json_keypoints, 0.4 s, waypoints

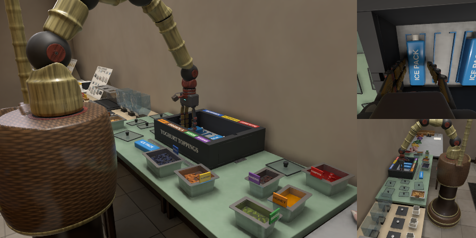R 638 100 50, 0 5 -100, -1 -100 -5, 65. Base. Camera -120 -944 491, 53 80 -29, 83 -56 -3
{"arm": {"points": [638.0, 94.3, 169.8, 638.8, 142.8, 52.1, 637.9, 57.6, 47.9]}, "base": [0.0, 0.0, 0.000]}

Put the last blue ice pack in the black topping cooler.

{"arm": {"points": [628.5, 93.9, 245.4, 631.9, 142.3, 127.6, 626.9, 57.2, 123.4]}}
